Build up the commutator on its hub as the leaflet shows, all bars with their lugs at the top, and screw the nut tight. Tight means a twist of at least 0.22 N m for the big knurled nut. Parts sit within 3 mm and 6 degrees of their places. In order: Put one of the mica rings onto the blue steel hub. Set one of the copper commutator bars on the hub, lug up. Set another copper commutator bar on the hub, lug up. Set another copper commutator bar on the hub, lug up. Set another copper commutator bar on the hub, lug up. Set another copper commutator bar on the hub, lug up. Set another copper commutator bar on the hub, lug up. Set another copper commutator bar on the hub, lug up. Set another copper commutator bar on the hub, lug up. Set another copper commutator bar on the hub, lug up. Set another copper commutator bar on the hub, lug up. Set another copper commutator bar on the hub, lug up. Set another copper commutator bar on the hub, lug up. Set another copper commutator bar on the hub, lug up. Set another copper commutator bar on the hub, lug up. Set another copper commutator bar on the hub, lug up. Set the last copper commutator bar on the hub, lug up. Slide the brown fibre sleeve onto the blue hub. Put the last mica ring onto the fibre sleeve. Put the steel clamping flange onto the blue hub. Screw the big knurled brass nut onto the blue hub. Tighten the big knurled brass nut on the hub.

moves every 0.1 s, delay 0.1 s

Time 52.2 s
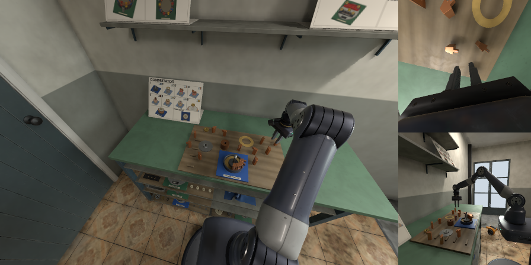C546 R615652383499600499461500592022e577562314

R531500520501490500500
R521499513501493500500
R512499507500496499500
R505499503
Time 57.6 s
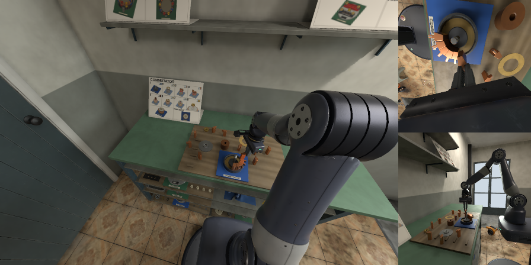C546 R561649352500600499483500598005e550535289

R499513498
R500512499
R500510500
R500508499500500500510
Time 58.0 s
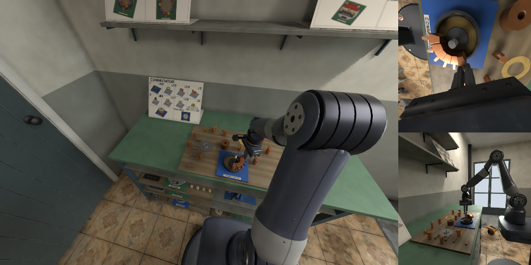C546 R561655352500600499483500598005e550537292

R500504499500500500506
hold
hold
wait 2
R501487499
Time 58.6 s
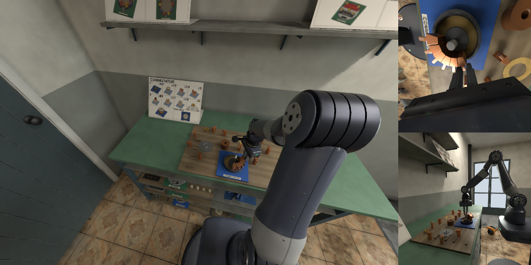C546 R561656352500600499483501598011e550537293

R502477500500498500511
R510484505500491500500
R521496511500483500500
R530502516500476500500
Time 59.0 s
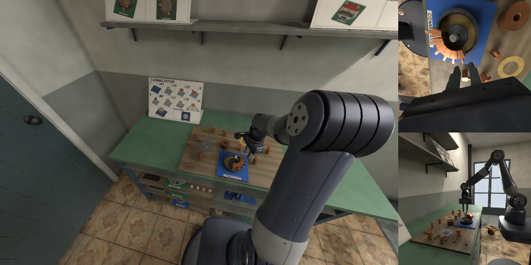C546 R565650354500600499469500595022e552536291

R534502519500471500500
R537502520500468500500
R538502520500468500500
R538502521501467500500
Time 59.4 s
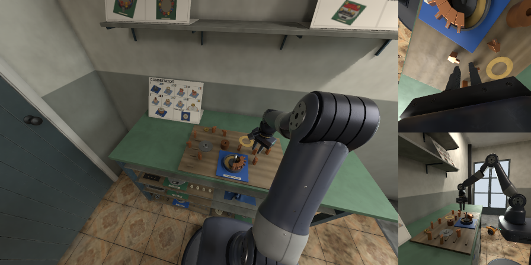C546 R581651363499600499430500572022e559542299

R537501520501468500500
R535501519500470499500
R531502517500473499500
R525501514500478500500
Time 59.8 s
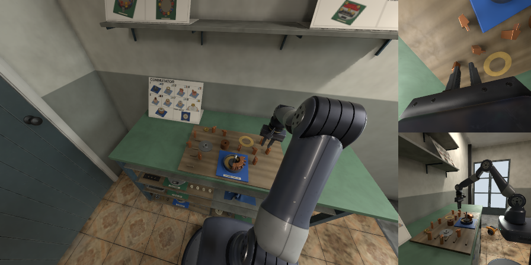C546 R596652372500600499406500533022e567549306

R519500510501483500500
R513500507501488500500
R508500503500493499500
hold
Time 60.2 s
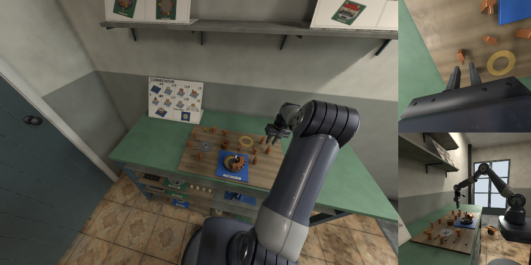C546 R602653376500600499401500514022e570553309

R501499500
hold
hold
hold
R499506498500501500500
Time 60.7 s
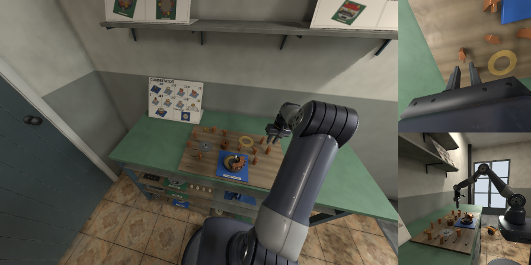C546 R602653376500600499401500514022e570553309

R499513497501502501500
R500517498
R501515499500501500500
R500512499
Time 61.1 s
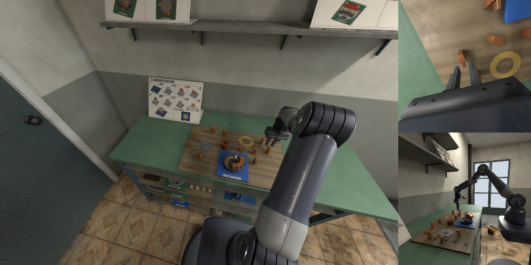C546 R602659375499600500401499516022e571555311

R499508499
hold
R500500499
R500499499500500500478
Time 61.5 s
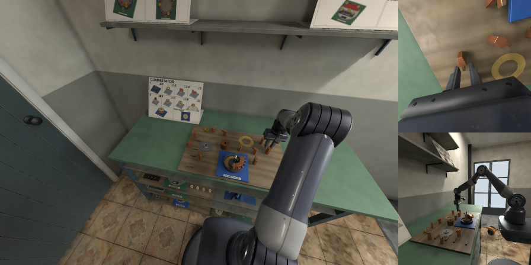C546 R602661375499600499401500516022e572556311

hold
hold
hold
hold
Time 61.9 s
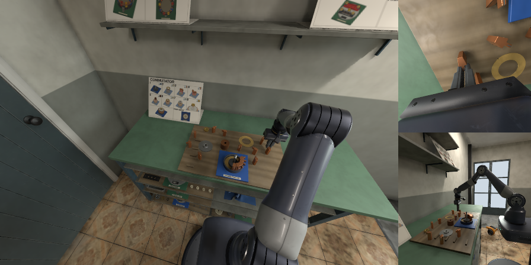C546 R602661375499600499401500516005e572556312

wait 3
R500491499
R498482498501502500500
R489472495501507500500
R477467490500512500500
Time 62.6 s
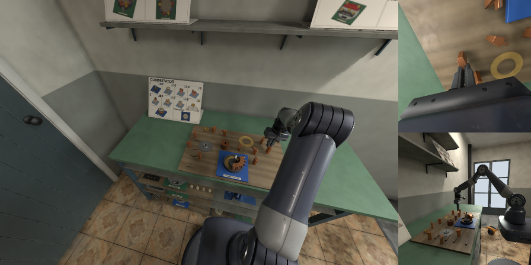C546 R601657375499600500402499519005e569552308

R465471485499518500500
R456480482499524500500
R453485481500526500500
R453486481500525500500
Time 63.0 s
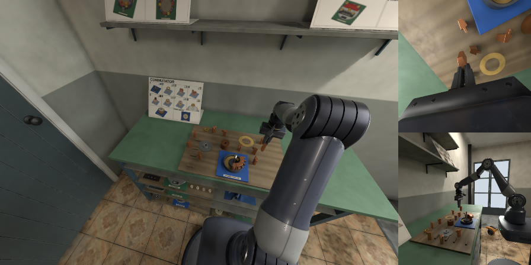C546 R585646369500600500412500548005e559542299

R453487481500525501500
R456488482500524501500
R463491485500520501500
R470496488500516501500
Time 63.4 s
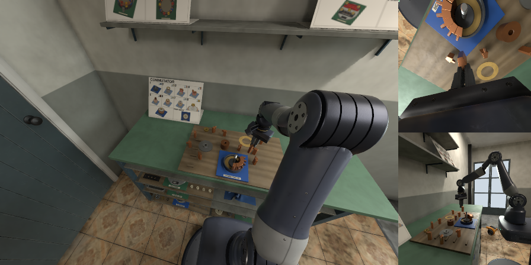C546 R566641361500600500435500576005e550536290

R481501492499511500500
R490504495499506500500
hold
hold
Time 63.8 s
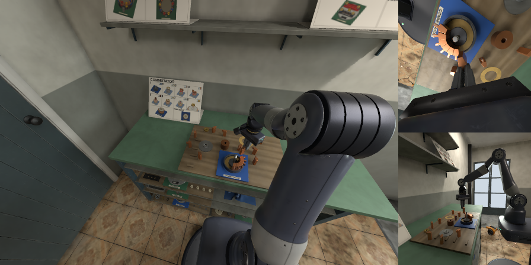C546 R559641358500600499446501584005e548535289

hold
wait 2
R500503499
R500507499
R500513499
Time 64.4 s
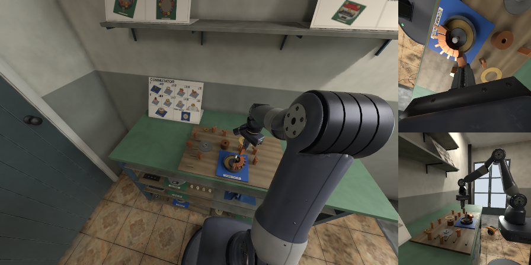C546 R559643358500600499446501584005e548535290

R500518498
R500518497
R499516497
R500513498
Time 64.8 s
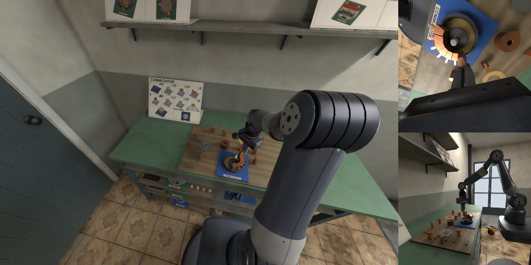C546 R559650357500600499446501584005e549537293

R500512499
R500510499
R500508499500500501510
R501504499501500501506
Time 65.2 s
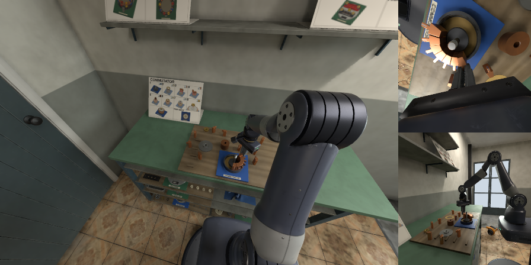C546 R558655357500600499446501584007e549539296

hold
R500499499
hold
hold
hold
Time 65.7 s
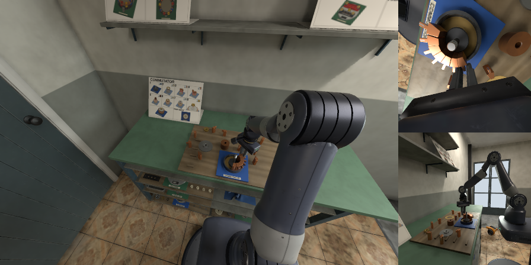C546 R558656357499600500446500584011e550539296

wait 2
R500487499
R503477501500499500511
R515484512500496500500
R528496524500492500500
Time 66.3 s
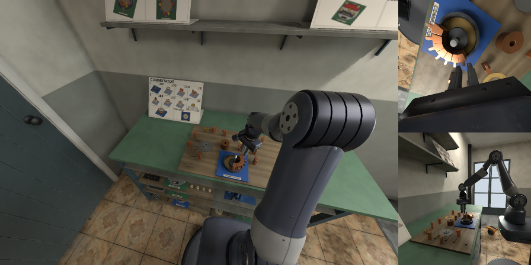C546 R561650360499600500444500583022e550538295

R538502531500490500500
R541502534500489500500
R542502535500488499500
R543502536500488499500
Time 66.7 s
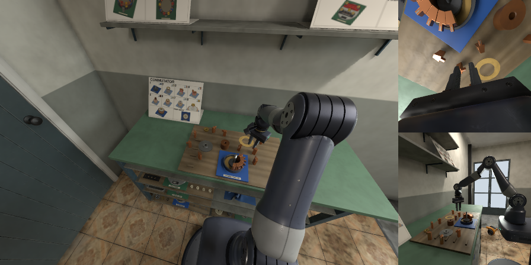C546 R578651374499600499431500572022e558547306

R541502535501488500500
R541502534501488500500
R537501530501490499500
R530501524501492499500
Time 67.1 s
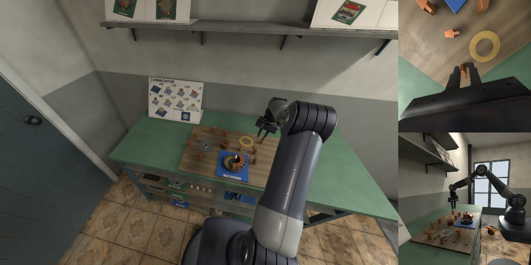C546 R595652389499600500419500559022e568560316

R520500517500494500500
R512500510500496500500
R506500504
hold
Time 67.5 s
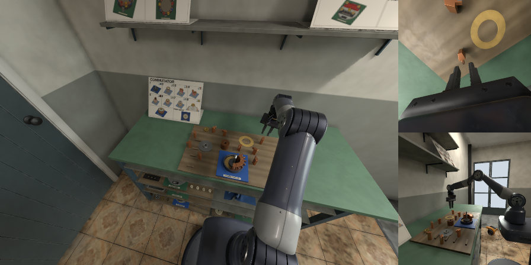C546 R601653395499600499416500554022e571566320

hold
hold
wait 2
R500507498
R500514498
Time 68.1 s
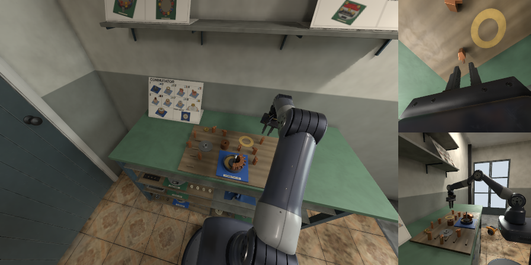C546 R601654395499600500416500554022e571566321

R500517498
R500515499
R500512499
R500508499
